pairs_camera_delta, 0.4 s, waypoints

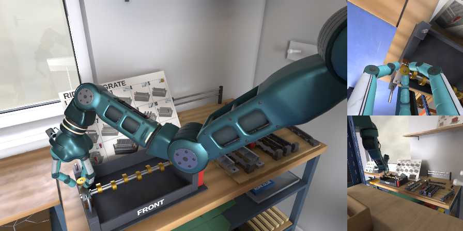R -253 175 647, 2 88 47, 90 -22 38, 24, tips 0 -22 152, 16 9 152, -18 10 152. Base. Camera 562, -1 -89 -46

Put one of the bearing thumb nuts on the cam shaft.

position x=+0 y=+0 z=+0 rotation rx=-0.9 ry=-46.5 rz=-24.4 grip=-2 thumb thumb_x=+0 thumb_y=+3 thumb_z=+1 index index_x=-2 index_y=-1 index_z=+0 middle middle_x=-1 middle_y=+0 middle_z=+1 | base forward=+0 left=+0 turn_left=+0.0
